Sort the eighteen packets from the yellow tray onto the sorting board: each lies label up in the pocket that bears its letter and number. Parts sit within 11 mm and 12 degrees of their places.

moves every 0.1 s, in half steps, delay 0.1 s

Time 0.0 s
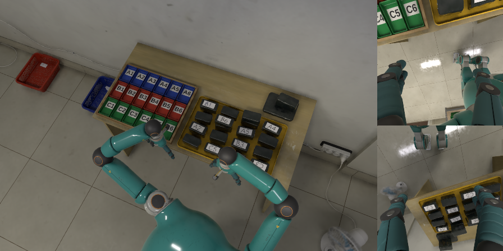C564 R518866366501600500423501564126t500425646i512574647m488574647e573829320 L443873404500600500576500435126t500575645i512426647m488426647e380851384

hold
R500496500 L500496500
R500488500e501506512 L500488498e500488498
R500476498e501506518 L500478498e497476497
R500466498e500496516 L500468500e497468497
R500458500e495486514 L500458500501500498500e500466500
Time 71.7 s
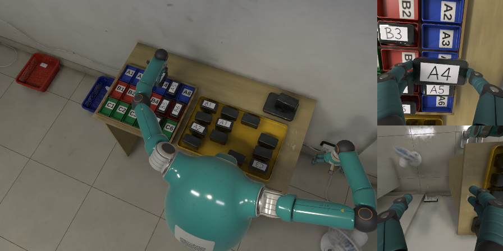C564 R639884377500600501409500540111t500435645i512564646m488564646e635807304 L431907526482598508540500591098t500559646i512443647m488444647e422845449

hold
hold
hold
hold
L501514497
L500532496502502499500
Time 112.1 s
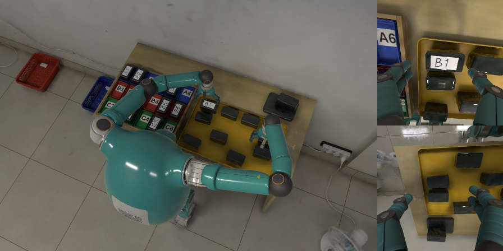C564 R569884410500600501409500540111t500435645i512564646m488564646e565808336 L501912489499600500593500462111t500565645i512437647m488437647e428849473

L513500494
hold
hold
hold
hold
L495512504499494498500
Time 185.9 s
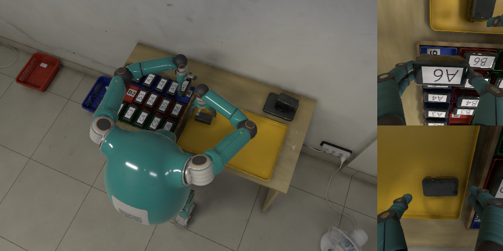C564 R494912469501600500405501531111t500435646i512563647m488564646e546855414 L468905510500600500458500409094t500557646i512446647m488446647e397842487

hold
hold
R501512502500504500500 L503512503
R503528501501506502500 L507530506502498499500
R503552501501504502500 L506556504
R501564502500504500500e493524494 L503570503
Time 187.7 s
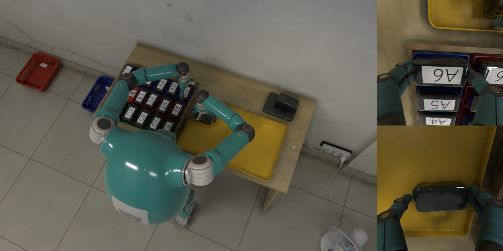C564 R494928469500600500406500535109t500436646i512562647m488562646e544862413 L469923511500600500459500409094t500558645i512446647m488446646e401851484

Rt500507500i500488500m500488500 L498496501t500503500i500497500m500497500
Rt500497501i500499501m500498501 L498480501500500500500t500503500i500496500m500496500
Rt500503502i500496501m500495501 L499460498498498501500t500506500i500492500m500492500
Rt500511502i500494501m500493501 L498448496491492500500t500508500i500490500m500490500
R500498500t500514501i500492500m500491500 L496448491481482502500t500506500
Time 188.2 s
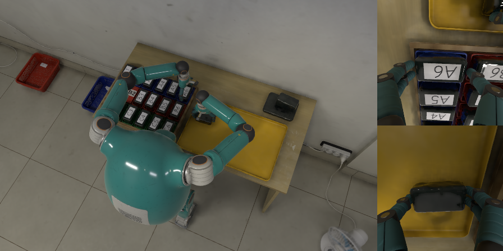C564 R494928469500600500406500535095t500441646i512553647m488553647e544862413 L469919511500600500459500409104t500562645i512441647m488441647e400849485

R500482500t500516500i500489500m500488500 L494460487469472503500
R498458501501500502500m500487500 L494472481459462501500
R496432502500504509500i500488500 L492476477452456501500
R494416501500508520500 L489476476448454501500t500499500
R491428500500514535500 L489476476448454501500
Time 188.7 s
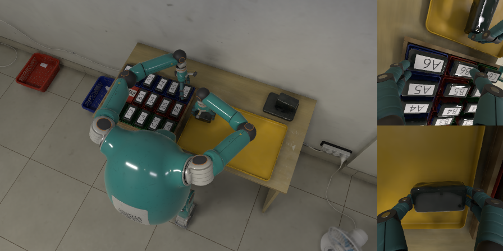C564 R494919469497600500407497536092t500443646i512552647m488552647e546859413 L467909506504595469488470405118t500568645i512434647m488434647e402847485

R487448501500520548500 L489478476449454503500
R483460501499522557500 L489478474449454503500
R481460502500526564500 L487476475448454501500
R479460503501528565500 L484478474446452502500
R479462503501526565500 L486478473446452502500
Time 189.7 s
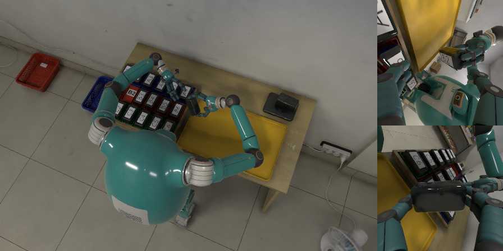C564 R482892470413544523480427565092t500443646i512552647m488552647e553878385 L462895490558535427544411493117t500568645i512434647m488434647e376866481

R476470500501522556500e458564451 L496478462448454501500
R482476499500518544500 L513478455450456500500
R489484500500512530500 L532480453454460501500
R494492501501506517500 L536486458463468501500
L532490468474478501500
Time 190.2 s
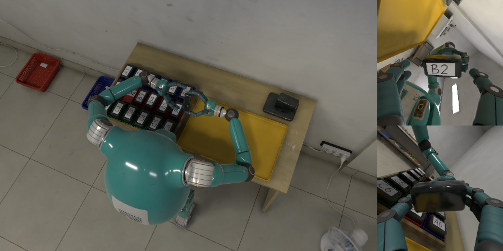C564 R477883471408502540527429565092t500443646i512552647m488552647e543893374 L465888479586505449535422552117t500568645i512434647m488434647e354879468

L519494483487488499500
R497502499500500500500 L508498492
L502500499500498500500
R500500500
hold
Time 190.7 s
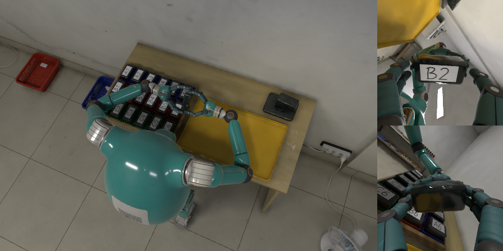C564 R476883471409500541529429564092t500443646i512552647m488552647e542894373 L470886475591500459529429565117t500568645i512434647m488434647e351882464

hold
hold
L501500497498502501500t500491500i500508500m500508500
L504498494496502502500t500488500i500512500m500512500
Lt500489500i500512500m500512500
Lt500501501i500511500m500511500
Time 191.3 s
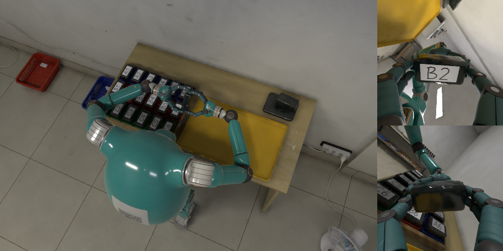C564 R477883471409500541529429564092t500443646i512552647m488552646e542894373 L470886475591500459530430565101t500560645i512442647m488442647e352882464

Lt500507500i500512500m500499500
Lt500502500i500501500m500501500
Lt500495501i500502501m500503501
Lt500488502i500506501m500508501
Lt500486502i500509501m500510501
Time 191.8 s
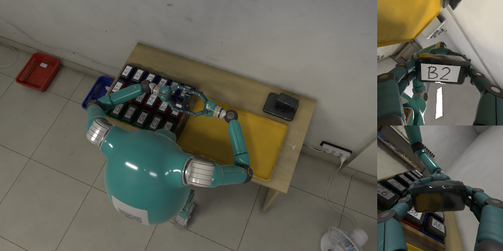C564 R477883471409500541529429564092t500443646i512552647m488552646e542894373 L470886474591500458530430565098t500561646i512447647m488446647e352882464

hold
Rt500511500i500492500m500491500 Lt500486500i500512499m500513499
Rt500504500i500497500m500497500
R499500498t500499500i500501500m500501500 Li500513500
Rt500498500i500502500m500502500 Li500512500
R503500497t500496500i500503500m500503500 L499500503m500512500
R518500492t500496500i500504500m500503500 L483500510499498503500
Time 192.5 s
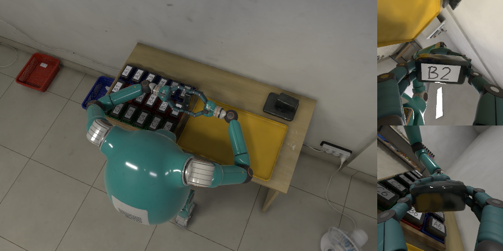C564 R477883471409500541529429564096t500441646i512554647m488555646e542894373 L470886474591500458530430565092t500558646i512449646m488448646e352882464

R540500482500498496500t500493500i500510500m500510500 L463502516501498506500
R562500468499496487500t500495500i500508500m500508500 L448506521501494517500
R579498456499492478500t500498500i500505500 L436510528500490529500
R591496444499486463500 L416516537501484546500
R597496437498480451500e576412473 L400522545504478557500
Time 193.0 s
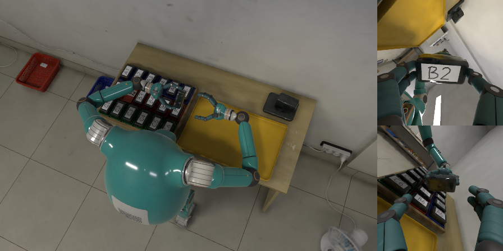C564 R492883462408512537517427566111t500435646i512563647m488563646e549889367 L457888481592515464537436568092t500558646i512449646m488448646e342874464

R601494433497476444500e574398474 L390524549504476562500
R606494429497476440500 L389526550503476565500
R609494425496476438500 L388526552503476566500
R609496425496476438500 L388526552503476566500
R609496425496474438500 L389526552501476567500
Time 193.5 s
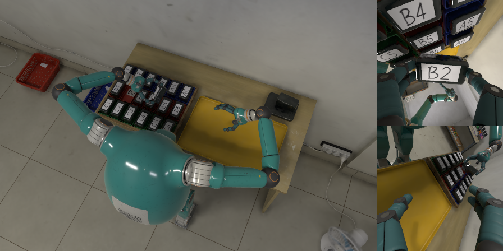C564 R522883442423561518463434565111t500435645i512563647m488564646e566863359 L425896495572568486552461576092t500558646i512449646m488448646e324838464

R605496427496474438500 L390526553501476567500
R605498427498476437500 L390526553503476566500
R607498426496476438500 L392526553503476566500
R601498427495476441500e499414444 L407524546504480557500
R594498432496476443500e492410442 L426522540501484548500
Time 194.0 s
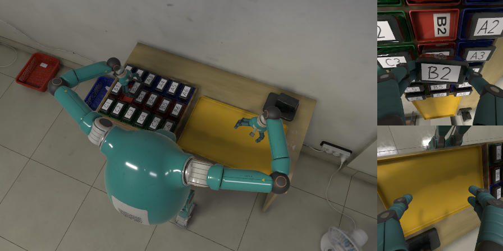C564 R552883422467594503420470552111t500435645i512563647m488564646e571840347 L394903509521598499547491588092t500558646i512449646m488448646e325826465

R577500446499480452500 L450516526501488532500
R557500461498486466500 L473508514502494519500
R531500477498492481500 L491504504500498509500
R513500490500498491500
hold
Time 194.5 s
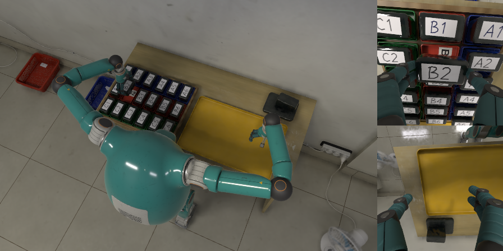C564 R569883410500600500409500541111t500435645i512563647m488564646e568821336 L383906514500600500541500591092t500558646i512449646m488448646e328828468

R500500500500500500500 L500498500
hold
hold
hold
L497514499500502500500
L495532498
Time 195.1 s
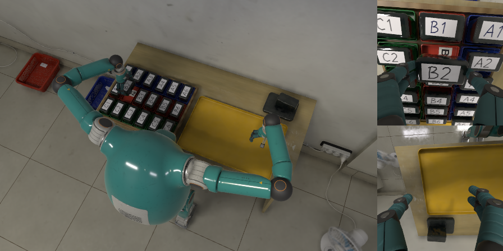C564 R570883410500600500409500541111t500435645i512563647m488564646e568820335 L383906514500600500541500591092t500558646i512449646m488448646e328828468

L495554498
L497570499e508524508
L500566500
L500546500
L500526500
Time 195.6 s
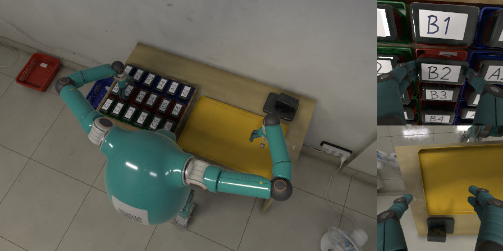C564 R570883410500600500409500541111t500435645i512563647m488564646e568820335 L382920514500600500542500591092t500558646i512449646m488448646e330833470

L500512500
L500504500
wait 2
Lt500493501i500506501m500506501
L500500500t500499500i500500501m500500501
Lt500501500i500498500m500498500
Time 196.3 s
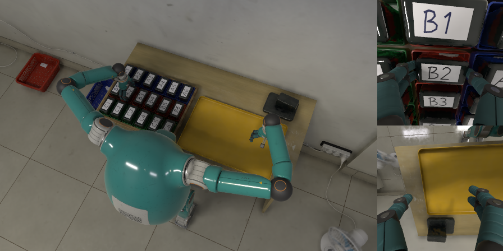C564 R570884410500600500409500541111t500435645i512563647m488564646e568820335 L382924514500600500542500591092t500558646i512449646m488448646e330835470

L499498498t500503500i500497500m500497500
L499482498t500504500i500497500m500497500
L498456501t500507500i500491500m500492500
L496416502t500505500i500490500m500491500
L487380501500502500500t500502500
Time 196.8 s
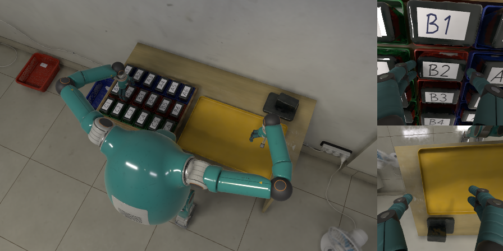C564 R570883410500600500409500541111t500435645i512563647m488564646e568820335 L382919514500600500542500591102t500563646i512444647m488444647e330833469

L469350505
L451342509i500499500
L438362512
L436392513
L448428512
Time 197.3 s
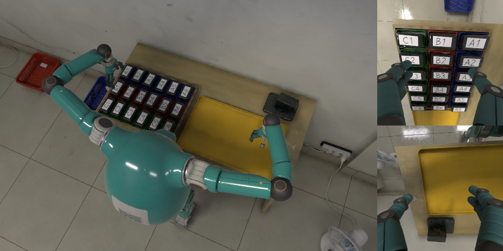C564 R570883410500600500409500541111t500435645i512563647m488564646e568820335 L372881516500600500542499591112t500565645i512436647m488437647e323816460

L467460508
L483482506
hold
hold
L500500500
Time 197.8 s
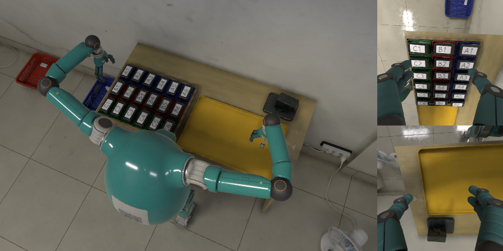C564 R570883410500600500409500541111t500435645i512563647m488564646e568820335 L364870517500600500542500591112t500565645i512436647m488437647e321812457

hold
hold
hold
hold
hold
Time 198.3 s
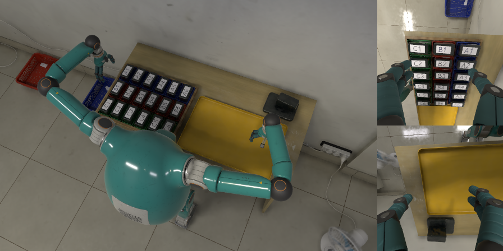C564 R570883410500600500409500541111t500435645i512563647m488564646e568820335 L364870517500600500542500591112t500565645i512436647m488437647e321812457

hold
hold
hold
hold
hold
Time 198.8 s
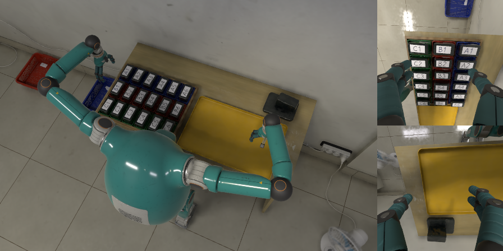C564 R570883410500600500409500541111t500435645i512563647m488564646e568820335 L364870517500600500542500591112t500565645i512436647m488437647e321812457

done
